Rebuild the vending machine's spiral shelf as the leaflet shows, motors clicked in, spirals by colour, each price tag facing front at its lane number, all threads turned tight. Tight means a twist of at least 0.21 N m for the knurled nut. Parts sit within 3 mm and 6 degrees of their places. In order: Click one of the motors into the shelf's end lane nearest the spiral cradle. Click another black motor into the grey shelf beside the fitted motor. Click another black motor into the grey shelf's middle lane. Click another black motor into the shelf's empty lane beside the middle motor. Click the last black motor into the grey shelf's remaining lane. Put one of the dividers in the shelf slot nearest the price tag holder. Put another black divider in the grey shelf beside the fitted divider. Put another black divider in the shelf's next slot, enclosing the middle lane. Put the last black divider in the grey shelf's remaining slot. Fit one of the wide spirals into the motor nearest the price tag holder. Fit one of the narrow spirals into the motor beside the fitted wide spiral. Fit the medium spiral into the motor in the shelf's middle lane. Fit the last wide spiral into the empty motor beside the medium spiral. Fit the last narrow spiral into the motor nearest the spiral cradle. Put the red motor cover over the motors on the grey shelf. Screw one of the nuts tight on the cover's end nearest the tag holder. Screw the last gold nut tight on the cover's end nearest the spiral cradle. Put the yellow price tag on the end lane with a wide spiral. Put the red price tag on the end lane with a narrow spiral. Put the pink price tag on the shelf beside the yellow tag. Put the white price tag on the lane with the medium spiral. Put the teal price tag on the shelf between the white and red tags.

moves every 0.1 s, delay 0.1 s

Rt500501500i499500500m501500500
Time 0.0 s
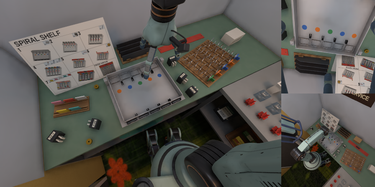C565 R516577321499600501400499491142t500418647i571541647m429541647e557502246

R510500505500503500500t500512500i490494500m510494500
R526501512500509500500
R541504519499521499500t500510499i491495499m509495499
R551508524498537498500t500507499i491495499m509495499
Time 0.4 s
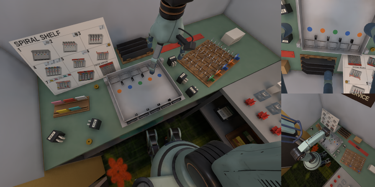C565 R523578325499600500400499501125t500429647i561535647m439535647e557502246

R555515527498547497500t500506500i490495500m510495500
R555522527498551497500t500505500i490494500m510494500
R552530525498551497500t500506500i489494500m511494500
R547538522497551498500t500507500i490494500m510494500
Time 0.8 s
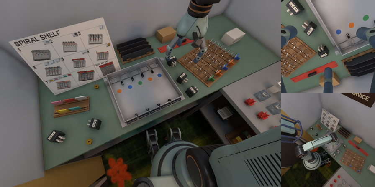C565 R549587337500600495430504571100t500438646i548528647m452528647e554504256

R539547518497552499500t500508500i490494500m510494500
R531555515497552499500t500509500i490494500m510494500
R522559510498548499500t500509500i496497500m504497500
R514559506499542500500t500509500i496497500m504497500
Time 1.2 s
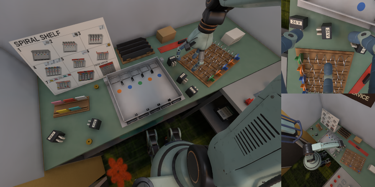C565 R563610344495600491497508600076t500449646i537522647m463522647e556509272

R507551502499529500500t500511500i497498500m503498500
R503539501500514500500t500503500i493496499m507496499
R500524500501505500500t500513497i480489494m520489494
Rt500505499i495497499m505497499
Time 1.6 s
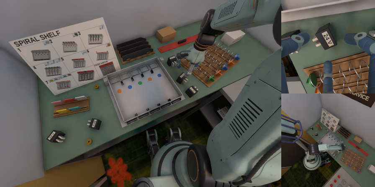C565 R565626345492599492525510596063t500457646i532518646m468518646e558513280

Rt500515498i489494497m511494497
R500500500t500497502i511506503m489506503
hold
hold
